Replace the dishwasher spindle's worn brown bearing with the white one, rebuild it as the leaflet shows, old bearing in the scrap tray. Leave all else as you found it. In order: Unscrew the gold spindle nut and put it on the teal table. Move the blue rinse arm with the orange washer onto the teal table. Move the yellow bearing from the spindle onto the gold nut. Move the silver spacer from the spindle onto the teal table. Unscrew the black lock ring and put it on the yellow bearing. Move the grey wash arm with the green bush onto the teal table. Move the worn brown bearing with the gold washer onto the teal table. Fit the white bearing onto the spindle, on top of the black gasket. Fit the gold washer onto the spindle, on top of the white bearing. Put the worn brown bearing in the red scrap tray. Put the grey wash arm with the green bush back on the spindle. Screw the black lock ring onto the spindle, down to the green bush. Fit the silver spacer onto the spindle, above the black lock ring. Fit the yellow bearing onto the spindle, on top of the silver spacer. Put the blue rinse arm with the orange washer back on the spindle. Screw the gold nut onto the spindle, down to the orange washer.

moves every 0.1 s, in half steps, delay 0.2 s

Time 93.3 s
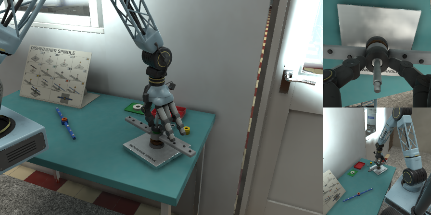C527 R496638484500600500579500438038t500468675i530606671m500529677r470607671e442475443

R501498498502390501500i500497501
R500500500499390502500i500494503m500461483
R500500500500390500500
R501500498500390500500i500495502e531514448
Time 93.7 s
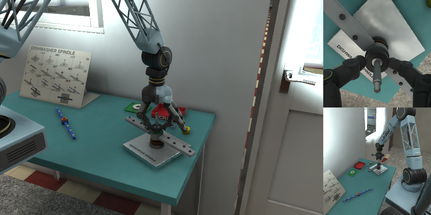C527 R496638484500600500599500512038t500468675i530603672m500529677r470606672e448477434

R501498498502392501500
R501500498499394502500i500496502
R500500500499396502500
R500500500499396502500
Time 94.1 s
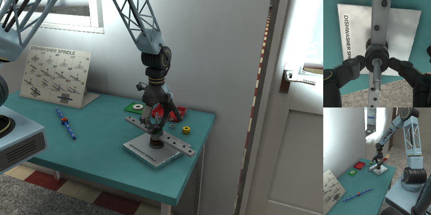C527 R496638484501600500562499579038t500468675i530597675m500529677r470606672e453479425

R500500500500396500500e531526448
R500500500500394500500
R500500500500396500500
R500500500499398502500
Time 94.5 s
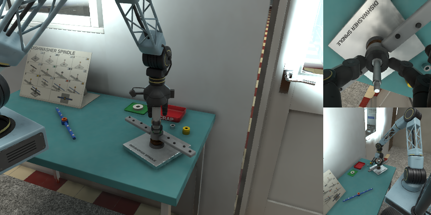C527 R496638484500600500492500600038t500468675i530595677m500529677r470606672e459484415

R500500500500400500500e531534452
R500500500500400500500
R500500500500400500500
R499500502500400500500
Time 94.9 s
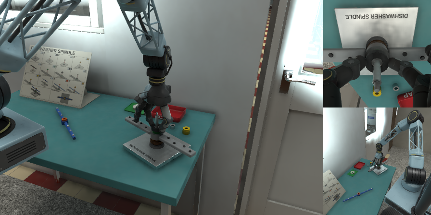C527 R496638484500600500428500569038t500468675i530594677m500529677r470606672e465490406

R499500502500402500500e526540459
R499500502500424500500
R499500502500462500500
R499500502500490500500
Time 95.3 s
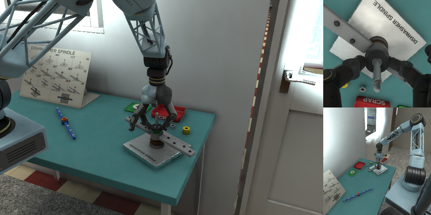C527 R496638484500600500400500505038t500468675i530594677m500529677r470606672e471497397

hold
hold
Rt500519494m500470489
Rt500507498m500489497
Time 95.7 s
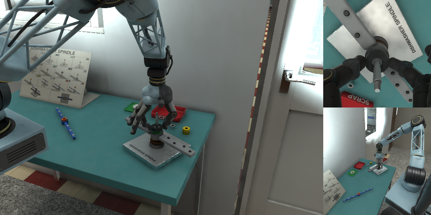C527 R496638484500600500401500488038t500468675i530594677m500529677r470606672e472500395

Rt500499500m500500501
R499500502500508500500m500501500
R500500500500540500500t500499500
R500500500500574500500
R498500499500596500500t500497500m500501500e475462539
R498500499500600500500
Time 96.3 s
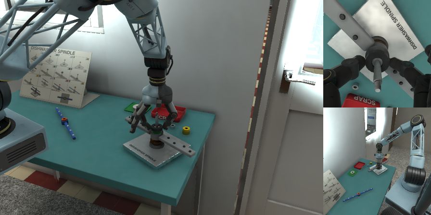C527 R496638484500600500400500505043t500466675i530594677m500533678r470606672e471498396

R498500499500600500500m500501500e474466541
R500498500498600499500i500506497m500502500r500503498
R500498500500602500500i500514493r500508494
R500498500500604500500i500517491r500510493e472470545
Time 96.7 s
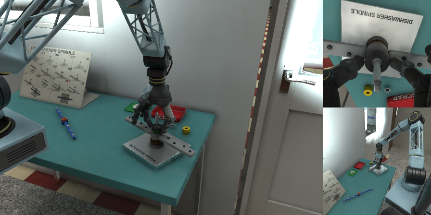C527 R496638484500600500427500569046t500464675i530594677m500533678r470606672e466491404

R500500500500604500500i500516490r500511492
R500500500500604500500t500499500i500512491r500511491
R500500500500604500500i500510492r500508493
R498498499500604500500i500510492m500501500e473480543
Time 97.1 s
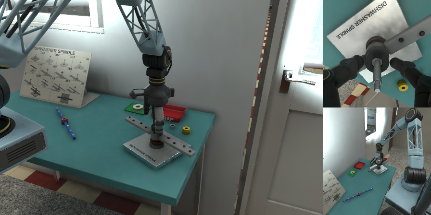C527 R496638484500600500492500600048t500464675i530612667m500535678r470617664e460484414

R500498500500606500500r500505496
R500498500500608500500i500505496r500503497
R500500500500608500500r500505496
R500500500500608500500r500503497e475488544
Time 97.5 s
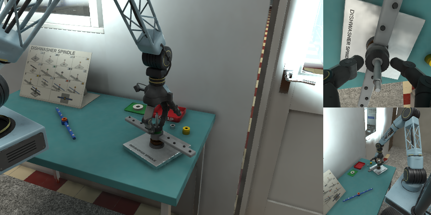C527 R496638484500600500555500584049t500463675i530623659m500535678r470620661e454480423

R500500500500610500500
R500498500500610500500
R500498500498610499500
R500500500498608499500e476494542
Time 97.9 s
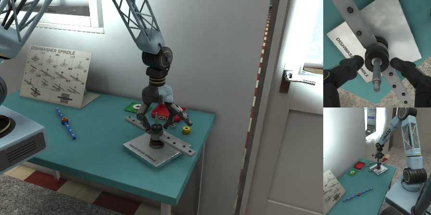C527 R496638484500600501599500511049t500463675i530625657m500535678r470624657e449477432

R500500500500608500500
R500500500500610500500
R500498500500610500500
R499500502498610499500
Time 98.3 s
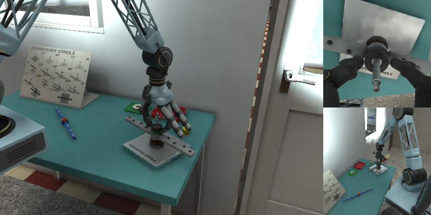C527 R496638484500600500578500438049t500463675i530625657m500535678r470625657e443475441

R498500499498610499500
R500500500500608500500e476500540
R500500500500608500500
R501500498498610499500
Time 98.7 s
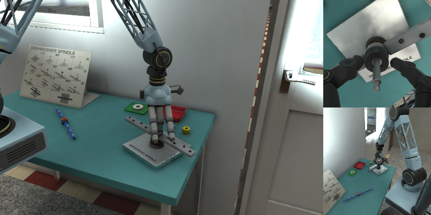C527 R496638484500600500511500401049t500463675i530625657m500535678r470625657e438475451

R499500502498602499500e476504540
R499500502498566499500
R501500498500526500500
R501500498
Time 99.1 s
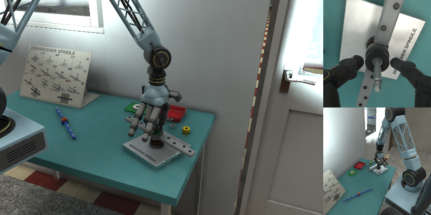C527 R496638484500600500442500419049t500463675i530625657m500535678r470625657e433475459

hold
hold
Rt500503500m500497500
Rt500504500m500495500
hold
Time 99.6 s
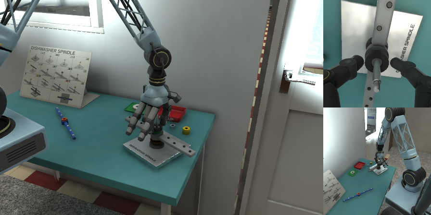C527 R496638484500600500438500422049t500463675i530625657m500535678r470625657e433476460

Rt500504500m500495500
R500500500500498500500t500499500m500499500
R500500500500492500500t500509498i500498502m500485496r500497503
R500500500500456500500t500519494i500495505m500471489r500493506
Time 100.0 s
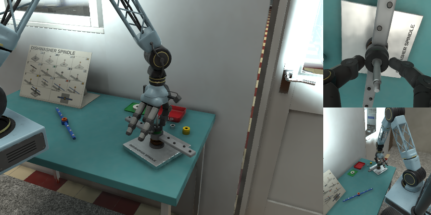C527 R496638484500600500438500421043t500466675i530625657m500531678r470625657e433476460

R500500500500416500500t500527491i500491508m500461483r500493506
R500498500500392500500i500491507r500492506
R500498500500388500500t500526491i500492506m500461483r500492506
R500498500500390500500i500492506r500492506e527498453
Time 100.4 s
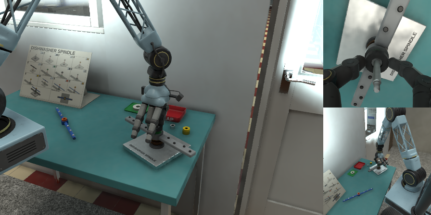C527 R496638484500600500455500411039t500467675i530622660m500529677r470621660e434475457

R498498499500390500500i500492505r500492505
R498498499502390501500i500492505r500492505
R498498499502390501500r500492505
R498498499500390500500i500493504r500492505
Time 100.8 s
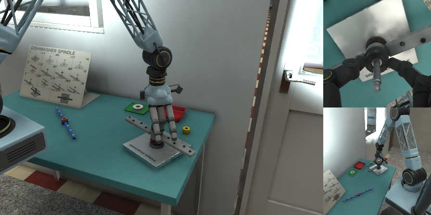C527 R496638484500600500540499409038t500468675i530611668m500529677r470610668e439475448

R498498499500390500500i500493504r500492504e527506453
R498498499499390502500
R499498497501390503500
R498500499500390500500i500498501r500496501
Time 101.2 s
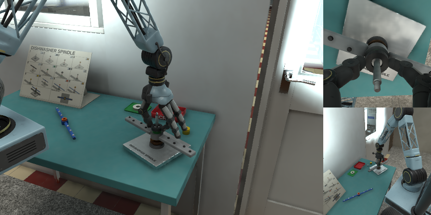C527 R496638484501600500593499464038t500468675i530602673m500529677r470601674e444476440

R499500497500392500500
R501498498499390502500e531514448
R501498498499390502500
R501500498501392503500
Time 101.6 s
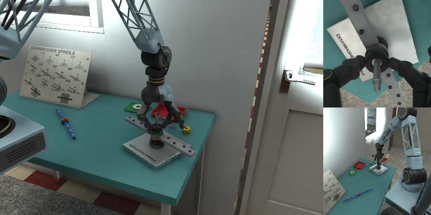C527 R496638484501600500592499540038t500468675i530599675m500529677r470595676e449477431

R501500498502394501500
R501500498500396500500e531522448
R501500498500396500500
R500500500499396502500
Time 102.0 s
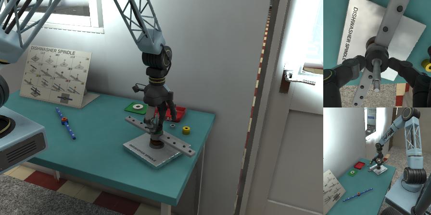C527 R496638484500600500537500593038t500468675i530599675m500529677r470594676e455481421

R500500500499396502500
R500500500500396500500e531530452
R500500500500398500500
R500500500500400500500
